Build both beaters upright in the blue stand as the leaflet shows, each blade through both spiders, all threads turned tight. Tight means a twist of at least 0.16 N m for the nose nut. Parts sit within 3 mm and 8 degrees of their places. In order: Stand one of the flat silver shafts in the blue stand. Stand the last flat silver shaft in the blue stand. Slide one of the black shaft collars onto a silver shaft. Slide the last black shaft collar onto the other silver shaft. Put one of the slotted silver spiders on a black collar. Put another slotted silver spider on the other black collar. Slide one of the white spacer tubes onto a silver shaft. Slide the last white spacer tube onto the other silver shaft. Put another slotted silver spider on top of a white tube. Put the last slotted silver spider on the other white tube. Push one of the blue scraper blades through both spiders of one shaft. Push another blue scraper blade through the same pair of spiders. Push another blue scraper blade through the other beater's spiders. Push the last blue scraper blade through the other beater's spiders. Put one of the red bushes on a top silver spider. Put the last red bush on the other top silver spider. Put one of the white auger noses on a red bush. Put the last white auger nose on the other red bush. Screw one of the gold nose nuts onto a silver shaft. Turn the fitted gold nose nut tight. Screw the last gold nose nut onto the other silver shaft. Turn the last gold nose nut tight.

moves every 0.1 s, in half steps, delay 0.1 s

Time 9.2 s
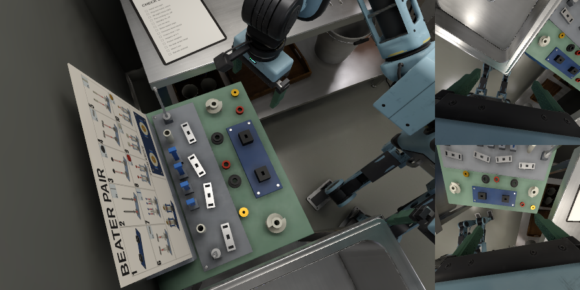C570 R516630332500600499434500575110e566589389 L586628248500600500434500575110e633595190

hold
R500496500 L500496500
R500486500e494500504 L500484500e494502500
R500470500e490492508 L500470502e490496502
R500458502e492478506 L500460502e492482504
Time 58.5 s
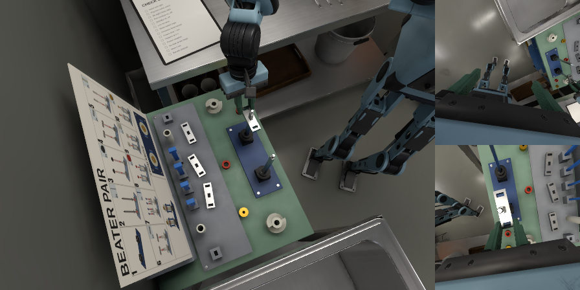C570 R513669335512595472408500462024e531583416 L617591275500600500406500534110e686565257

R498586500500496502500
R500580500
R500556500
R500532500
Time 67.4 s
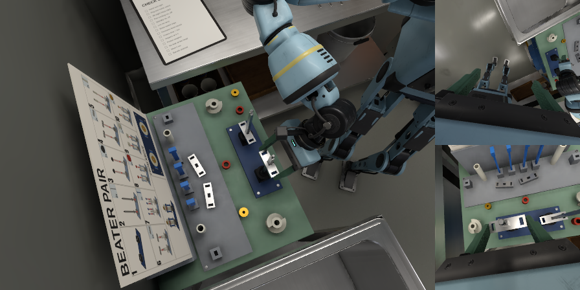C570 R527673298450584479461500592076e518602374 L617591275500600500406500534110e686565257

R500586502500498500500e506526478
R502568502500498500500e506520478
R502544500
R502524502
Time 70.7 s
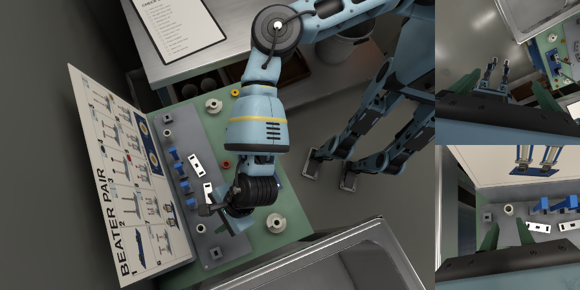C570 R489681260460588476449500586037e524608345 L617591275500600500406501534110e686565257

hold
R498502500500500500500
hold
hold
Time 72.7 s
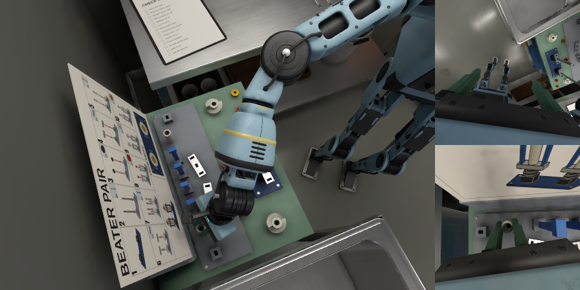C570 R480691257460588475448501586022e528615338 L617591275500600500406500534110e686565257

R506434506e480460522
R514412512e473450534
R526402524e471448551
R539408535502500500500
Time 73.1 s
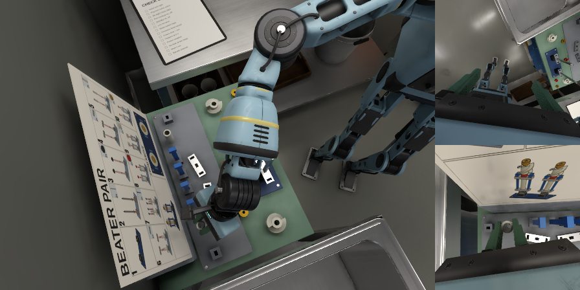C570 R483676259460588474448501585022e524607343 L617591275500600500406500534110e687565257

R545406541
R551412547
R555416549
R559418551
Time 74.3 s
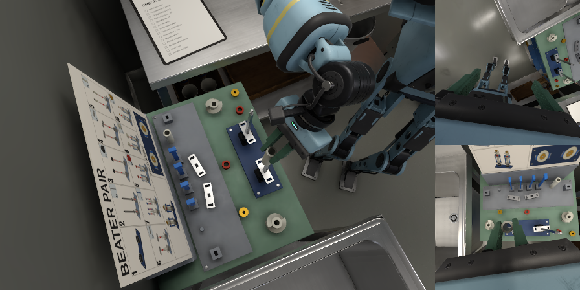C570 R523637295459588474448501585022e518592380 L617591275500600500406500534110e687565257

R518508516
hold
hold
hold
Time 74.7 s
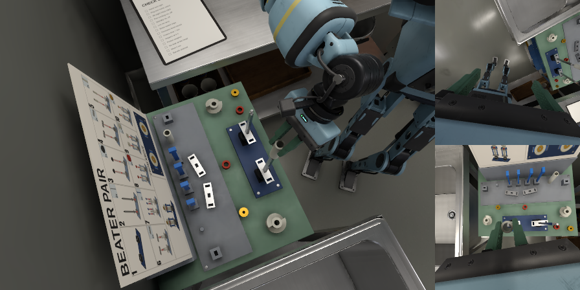C570 R526638298460588475448500585022e518592382 L617591275500600500406500534110e687565257

R502508500
R500516502502500500500
R500524502
R500528500
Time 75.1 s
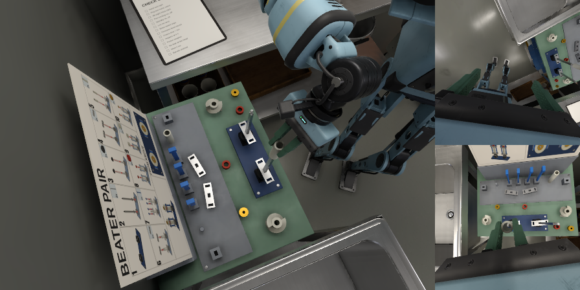C570 R526640298460588476448500585022e518592382 L617591275500600500406500534110e687565257

R500532500
R500536500
R500556500
R500574500e500510490
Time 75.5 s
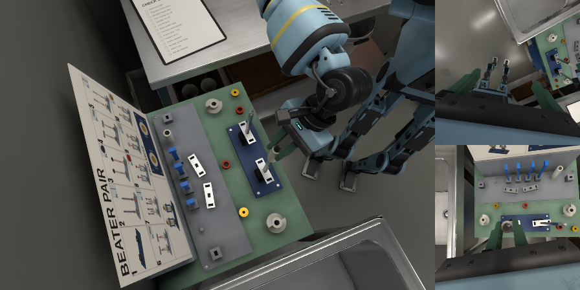C570 R526648298460588476448500585022e518594382 L617591275500600500406500534110e687565257

R500586500e500514486
R500586498e500518484
R502586500e500520482
R502578502
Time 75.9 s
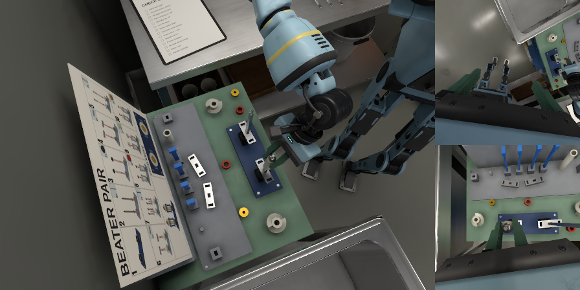C570 R526667298460588476448499586022e518597379 L617591275500600500406500534110e686565257

R500556502
R500530500
R500514500
hold
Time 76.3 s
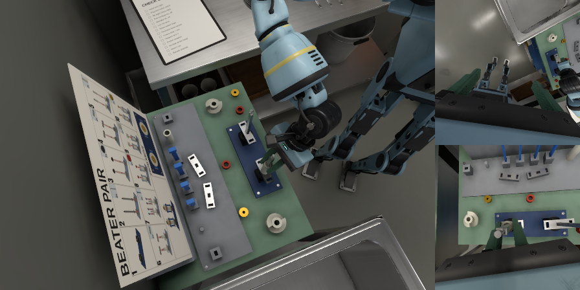C570 R526677298460588476448500586022e518601376 L617591275500600500406500534110e686565257

hold
hold
R500504500500500500510
hold
R500502500
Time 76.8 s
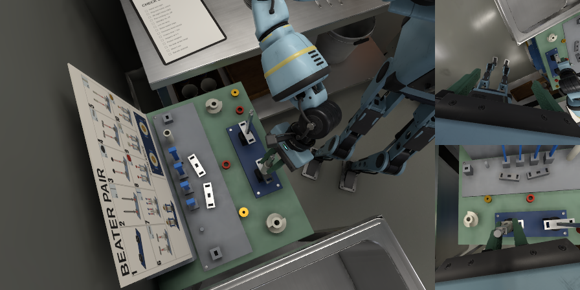C570 R526677298459588476448500586027e518601376 L617591275500600500406500534110e686565257

hold
R502496502
R506486504
R512470508
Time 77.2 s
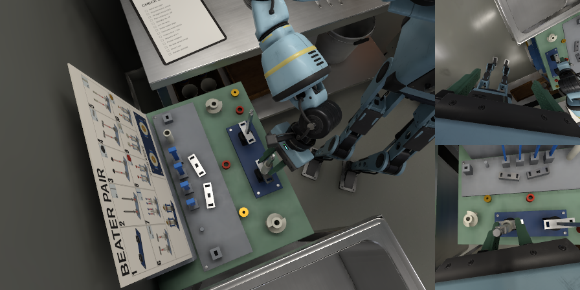C570 R527677298459588476448500586032e518601376 L617591275500600500406500534110e686565257

R522444516
R530424523500500500505
R527412532
R513412540
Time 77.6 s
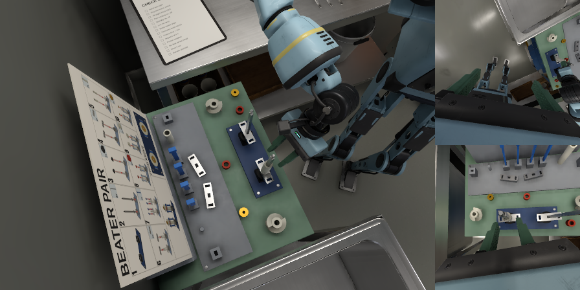C570 R532664302459588475448500585037e518598380 L617591275500600500406500534110e686565257

R489428544
R465448549
R437472549
R417494547
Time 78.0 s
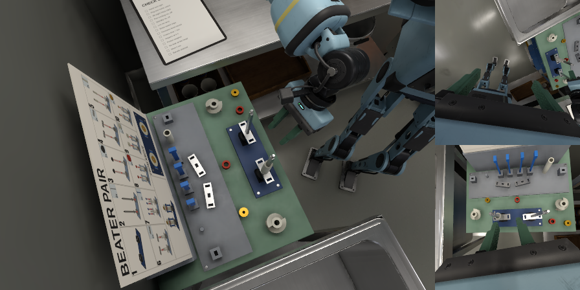C570 R528649312459588475448500585037e521593394 L617591275500600500406500534110e686565257

R407512544e527490572
R405524538e525500556
R405532532e519498538
R408544528
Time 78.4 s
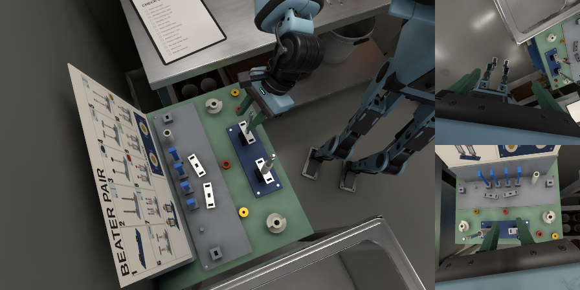C570 R508653321460588476448500585037e526590409 L617591275500600500406500534110e687564258

R406540518
R410552516
R412558512
R414560507
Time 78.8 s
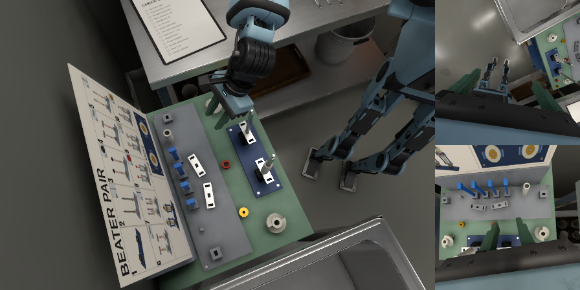C570 R488663325460588475448500585037e527590410 L617591276500600500406500534110e686565257

R414560507
R414560511
R416556511
R422552511
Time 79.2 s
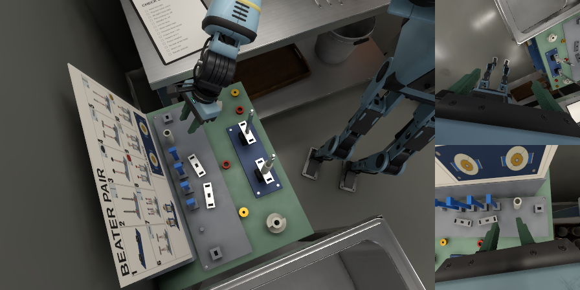C570 R469676328460588475448500586037e524592403 L617591275500600500406500534110e686565257

R440538507
R462524505
R484512500
hold
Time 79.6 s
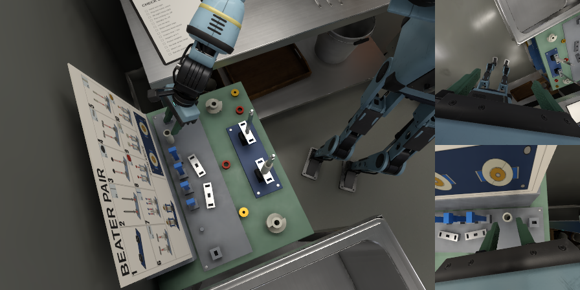C570 R457682330459588475448500586037e521595396 L617591275500600500406500534110e686565257

hold
hold
R496514496
R490526492
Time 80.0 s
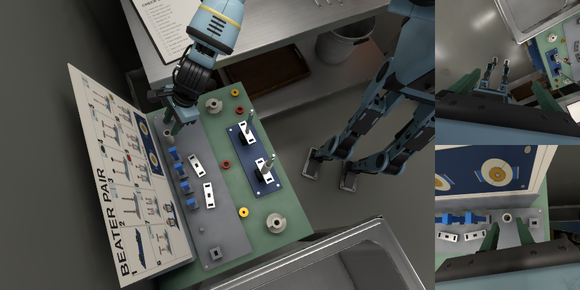C570 R457683329459588475448500586037e521595395 L617591275500600500406500534110e686565257

R486534490
R484536490
R486530492
R490520494
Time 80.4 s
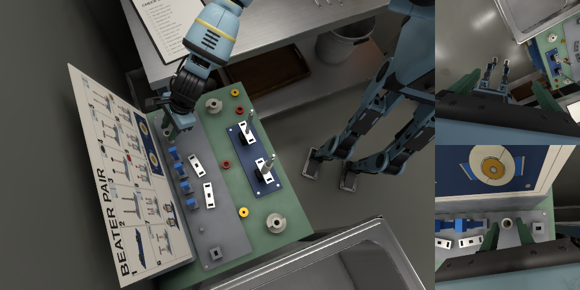C570 R454690327459588475448500586037e520598389 L617591275500600500406500534110e686565257

R496510498e498500484
hold
hold
R502504504500500498463
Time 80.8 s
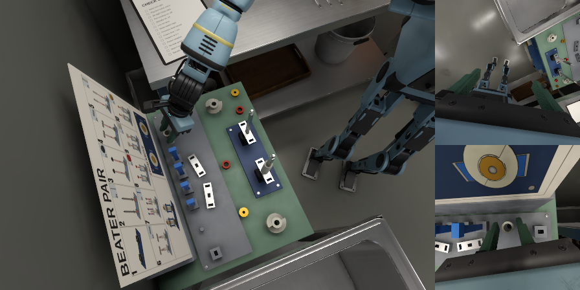C570 R453692327459588475448500586037e519599386 L617591276500600499406500534110e686564257

R500500500
hold
hold
R500496500
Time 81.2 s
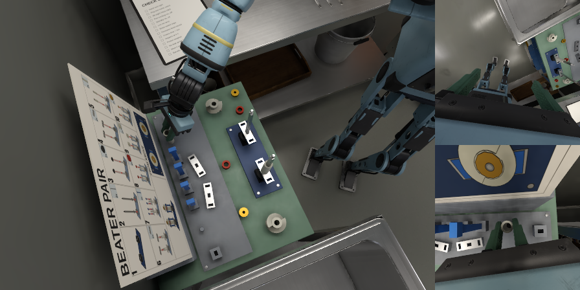C570 R453692327460588475448501586022e519599386 L617591275500600500406500534110e686565257

R500482500
R502464500
R508434500
R518412500
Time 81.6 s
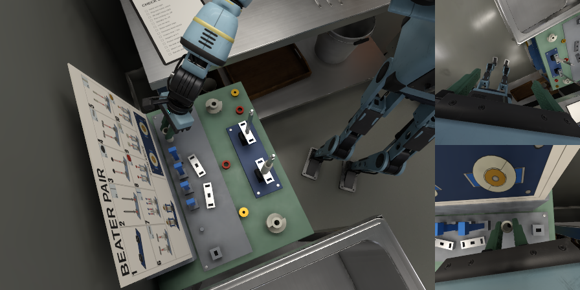C570 R454687327460588475448501586022e519598388 L617591275500600500406501534110e686565257

R536402501
R552404501
R562408501
R568412501
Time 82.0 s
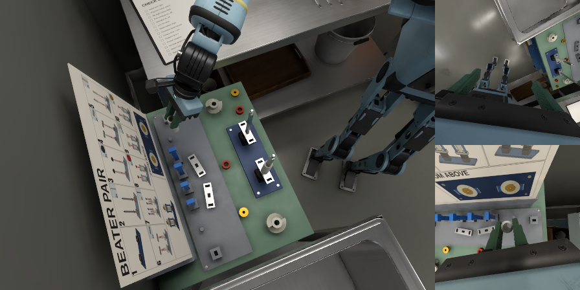C570 R462666327460588475448501586022e523592401 L617591275500600500406501534110e686565257

R574416501
R578420501e521498542
R582424501
R588432502
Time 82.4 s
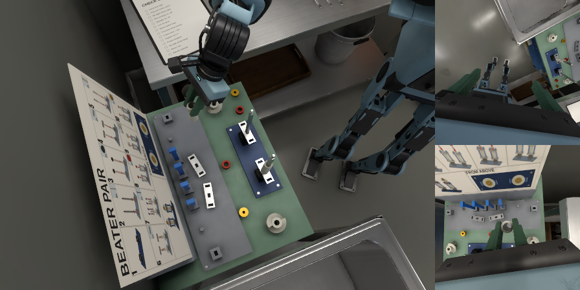C570 R479647328460588475448501585022e528590412 L617591275500600500406501534110e686565257

R596444502
R602458502
R606482502e508502512
R604502502e506504510
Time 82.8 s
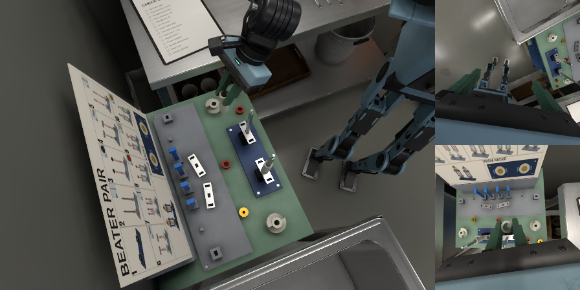C570 R499636328459588475448501585022e532589418 L617591275500600500406501534110e686565257

R580510501e502502502
R552512499
R524504498
hold
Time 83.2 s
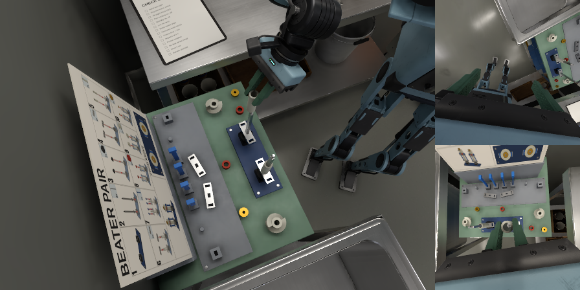C570 R514637328460588475448501585022e532589419 L617591275500600500406500534110e686565257

R502502500
hold
R500502500
R500510500
R500518502
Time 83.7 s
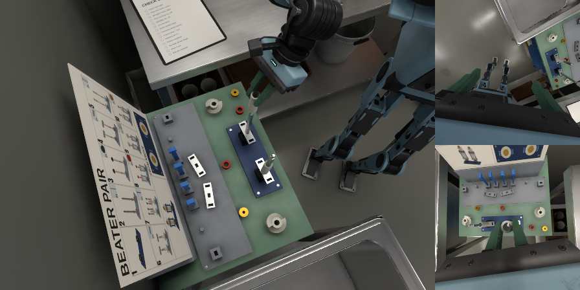C570 R515638328460588475448501585022e532589419 L617591275500600500406500534110e686565257

R500524502
R500526500
R502530500
R500538500
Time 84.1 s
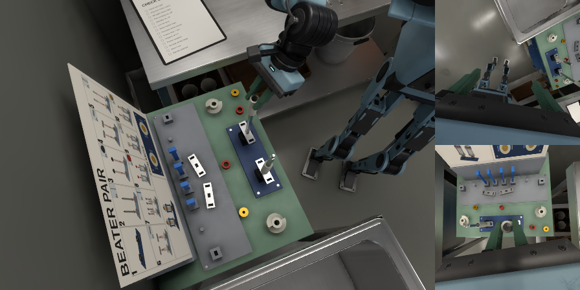C570 R515644328460588475448501585022e532589419 L617591275500600500406500534110e686565257

R500558500
R500576500
R500584500
R500586500e486514474
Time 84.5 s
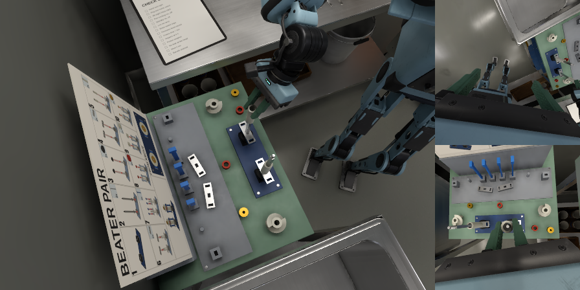C570 R515657328460588475448501586022e531589417 L617591275500600500406500534110e686565257

R500584500
R500576500
R502556500
R502532500
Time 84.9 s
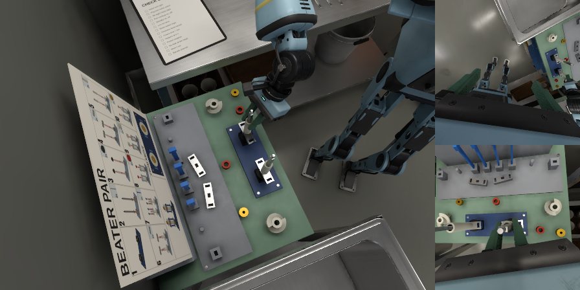C570 R514675328460588475448500586022e527591410 L617591275500600500406500534110e686565257

hold
R500504502
hold
hold
R500504500500500498510
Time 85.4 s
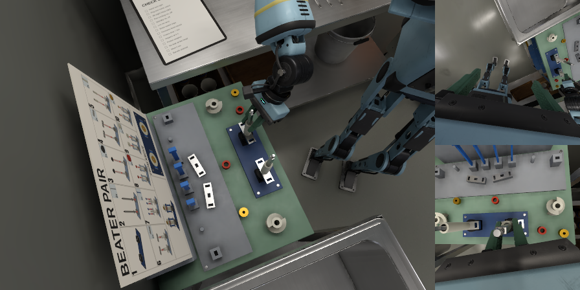C570 R515677328460588475448501585022e526592408 L617591275500600500406500534110e686565257

hold
hold
hold
R504490502
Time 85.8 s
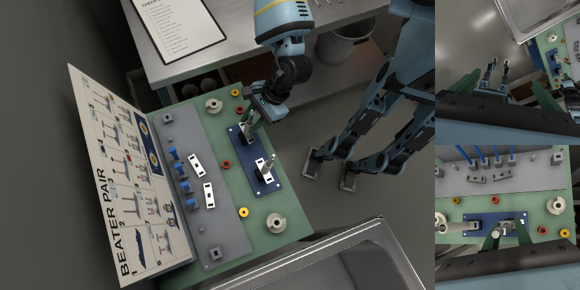C570 R515678328460588475448501585032e526592408 L617591275500600500406501534110e686565257

R510476506
R514460510
R514446510502500500500
R498438500502500498540
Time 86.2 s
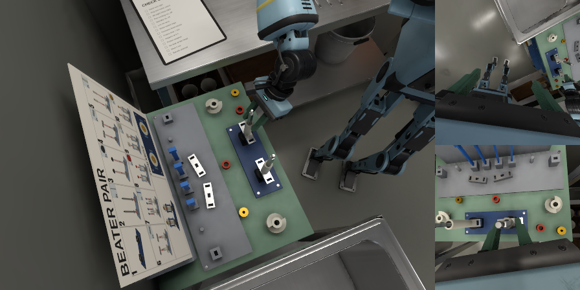C570 R516673329460588475448501585032e528590411 L617591275500600500406500534110e686565257

R470436481504500496540
R443450461504500494540
R427472443506500492534
R421502435506500492500
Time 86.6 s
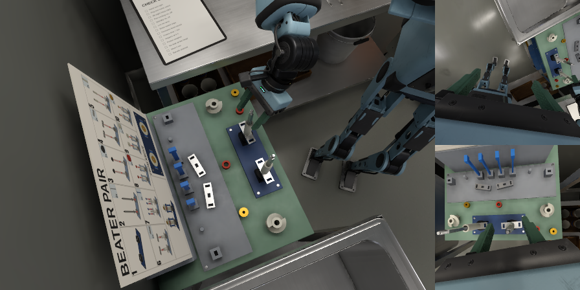C570 R511660326463590477448501585067e528589412 L617591276500600500406500534110e686565257

R425530435506500490500
R431556441506500490500
R437572449506500492500
R441586461506500492500
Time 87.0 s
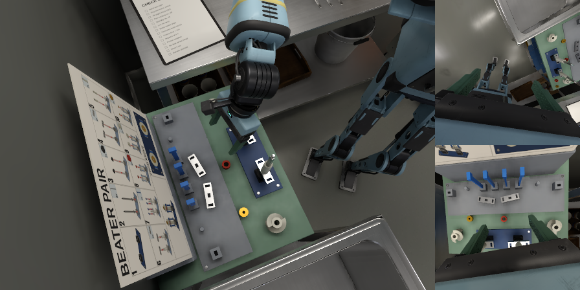C570 R495665312470594481448501585087e521593396 L617591275500600500406501534110e686565257

R446594475506500492500
R450598487504500494500e493526432
R454598495504500496500e497526434
R462582499502500498500
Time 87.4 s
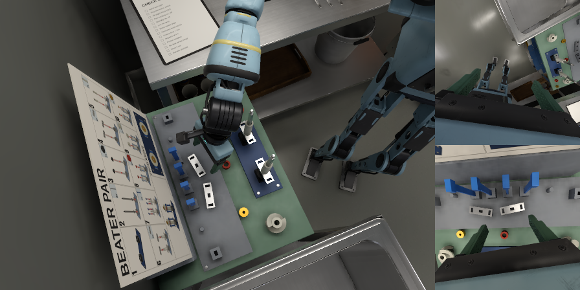C570 R483685306477596485448501585087e518599380 L617591275500600500406500534110e686565257

R474560504
R484534504
R494514502
hold
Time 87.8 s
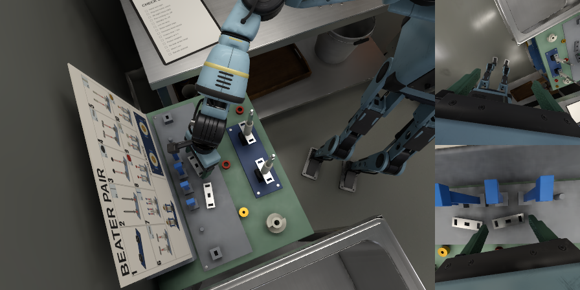C570 R476698306478596486448501586087e518604371 L617591275500600500406501534110e686565257

R500502502
hold
hold
R500516500
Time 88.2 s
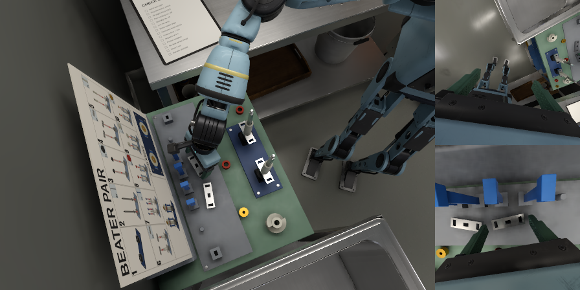C570 R476698305478596485448501585087e518604371 L617591275500600500406500534110e686565257

R500530500
R500528500
R500518500
R500510500
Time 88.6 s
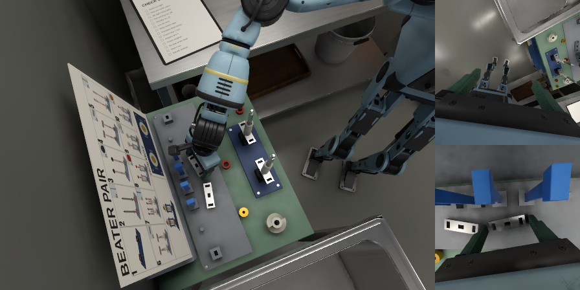C570 R476703306478596486448501586087e519606369 L617591275500600500406500534110e686565257

hold
hold
R500500500500502500460
R500500500500502500460
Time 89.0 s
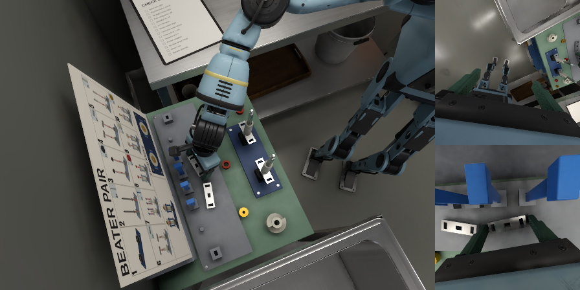C570 R476704306478596486448501586087e519607368 L617591275500600500406500534110e686565257

R500500500500500500460
R500500500500500500490
R500498500500500500490
R500486500500500500490
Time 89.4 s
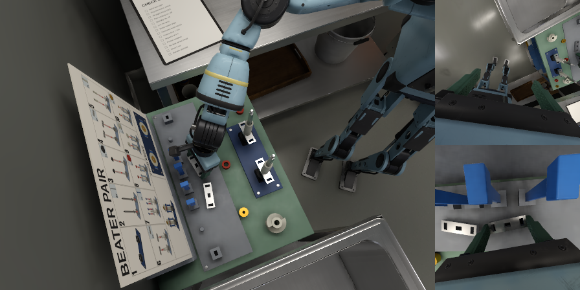C570 R476704306477596486449501586076e519607368 L617591275500600500406500534110e686565257

R500466500
R504438502
R510416506
R516404510500502498500
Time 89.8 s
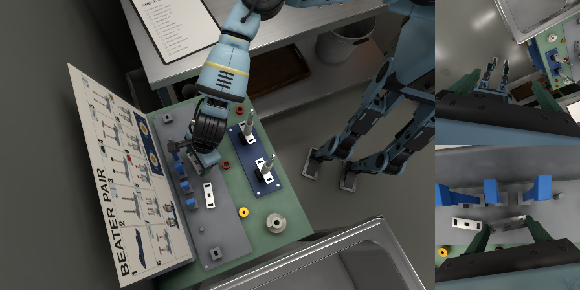C570 R477695306477596486449501586076e518603372 L617591275500600500406501534110e686565257

R522402514502504498500
R528404516502504500500
R532406519500504500500
R536406521500506500500
